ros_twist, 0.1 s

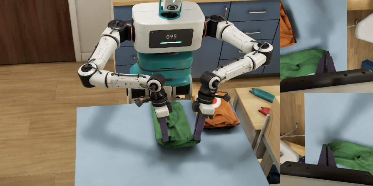R 539 -85 935, 28 15 -95, -96 2 -28, 4. L 545 50 935, 28 -16 -95, 96 -1 28, 7. Base. Camera 1487 -335 2037, -74 11 -66, 13 99 2

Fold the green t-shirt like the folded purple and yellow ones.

right_twist: {linear: {x: -0.084, y: -0.001, z: 0.061}, angular: {x: 0.03, y: -0.25, z: -0.01}}
right_gripper: {position: 0.001}
left_twist: {linear: {x: -0.090, y: 0.001, z: 0.061}, angular: {x: -0.06, y: -0.26, z: -0.04}}
left_gripper: {position: 0.004}
cmd_vel: {linear: {x: 0.000, y: 0.000}, angular: {z: 0.00}}
